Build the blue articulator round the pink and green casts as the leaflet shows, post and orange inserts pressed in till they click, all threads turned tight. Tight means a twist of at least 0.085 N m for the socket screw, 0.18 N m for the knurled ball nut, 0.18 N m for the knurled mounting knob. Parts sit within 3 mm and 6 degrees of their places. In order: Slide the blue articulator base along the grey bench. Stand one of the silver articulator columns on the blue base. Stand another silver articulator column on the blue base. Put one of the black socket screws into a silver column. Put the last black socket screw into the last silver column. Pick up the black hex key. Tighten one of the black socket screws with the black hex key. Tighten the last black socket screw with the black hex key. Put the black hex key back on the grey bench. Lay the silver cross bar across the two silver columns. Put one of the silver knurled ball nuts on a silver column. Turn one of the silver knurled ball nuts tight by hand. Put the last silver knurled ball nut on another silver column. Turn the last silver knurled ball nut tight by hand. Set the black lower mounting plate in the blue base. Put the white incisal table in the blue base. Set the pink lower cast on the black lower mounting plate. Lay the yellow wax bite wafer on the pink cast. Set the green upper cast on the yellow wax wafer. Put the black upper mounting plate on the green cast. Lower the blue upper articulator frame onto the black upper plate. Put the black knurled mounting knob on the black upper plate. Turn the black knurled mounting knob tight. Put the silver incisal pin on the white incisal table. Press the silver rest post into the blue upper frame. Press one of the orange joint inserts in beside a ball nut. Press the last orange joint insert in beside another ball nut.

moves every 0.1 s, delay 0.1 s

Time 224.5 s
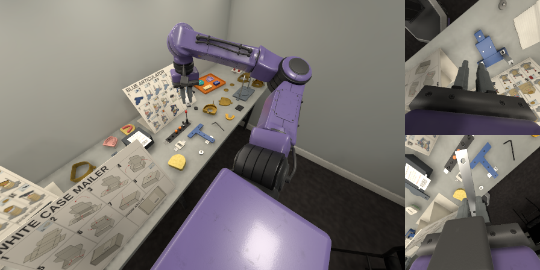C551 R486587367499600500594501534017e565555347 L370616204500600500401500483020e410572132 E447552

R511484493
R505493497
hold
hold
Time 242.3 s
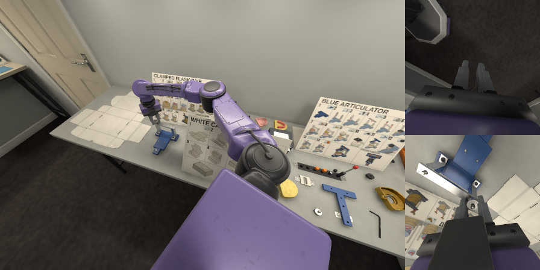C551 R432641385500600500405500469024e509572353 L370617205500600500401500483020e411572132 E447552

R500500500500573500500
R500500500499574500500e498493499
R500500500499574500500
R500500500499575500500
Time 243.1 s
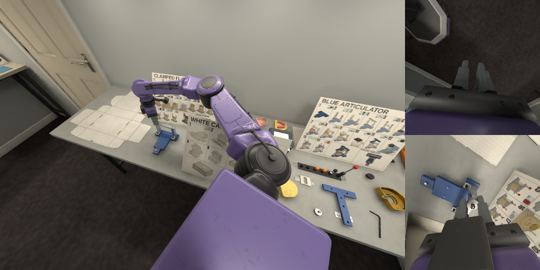C551 R432641385500600500474500597024e508568353 L370617205500600500401500483020e411572132 E447552

R501500499500574500500e496490498
R501500499499574500500
R500500499499574500500
R500500499499574500500e495492497
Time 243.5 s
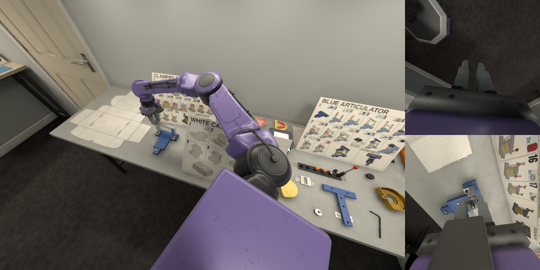C551 R432641385500600500557500582024e507564352 L370617205500600500401500483020e411572132 E447552

R500500499500575500500
R500500499500575500500
R500500499499575500500e495491496
R500500499499574500500
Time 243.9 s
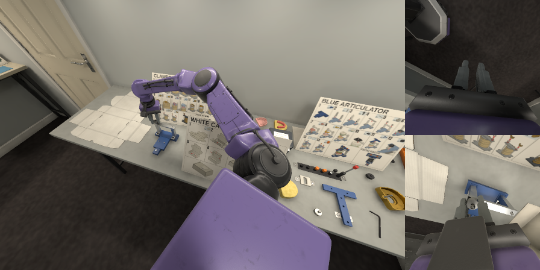C551 R432641386500600500600500498024e504560350 L370617205500600500401500483020e411572132 E447552

R500500499499572500500
R500500499500561500500
R500500499500547500500e496493497
R500500499500528500500
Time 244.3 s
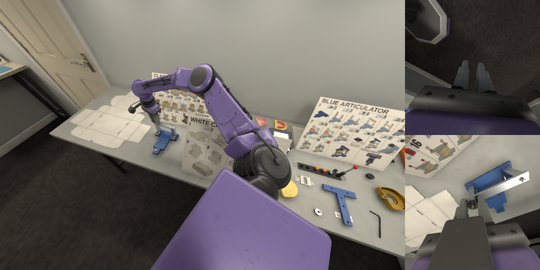C551 R432641386500600500572500431024e502556348 L370617205500600500401500483020e411572132 E447552

R500500499500514500500
hold
hold
hold
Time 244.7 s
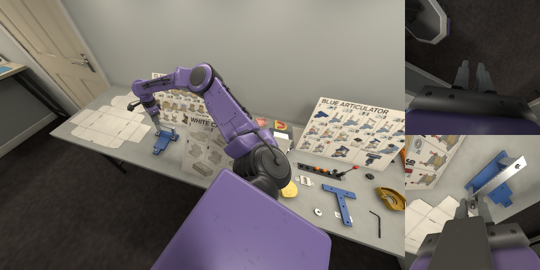C551 R433641385500600500563500422024e502556348 L370617205500600500401500483020e411572132 E447552

R500499499500489500511
R500498499500476500500
R499498499500457500500
R500499500500443500500e506510505
R500500500500433500500
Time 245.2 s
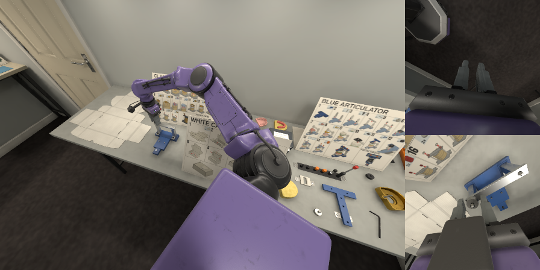C551 R432640385500600500584500445035e503557349 L370617205500600500401500483020e411572132 E447552

R501501501500430500500
R500500500500429500500e506511504
R500500500500429500500
R500499500500429500500
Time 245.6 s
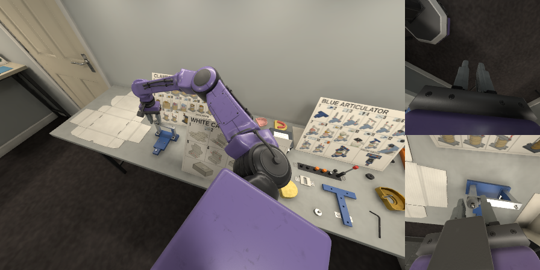C551 R432641385500600500599500513035e504560350 L370617205500600500401500483020e411572132 E447552

R500500500500429500500e506511503
R500500500500430500500
R501501500500430500500
R500500500500429500500e503510502
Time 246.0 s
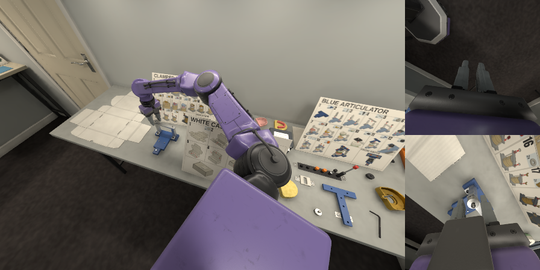C551 R432640385500600500549500587035e506564352 L370617205500600500401500483020e411572132 E447552

R501500500500429500500
R500500500500429500500
R501500500501429500500e503510503
R500500500500429501500
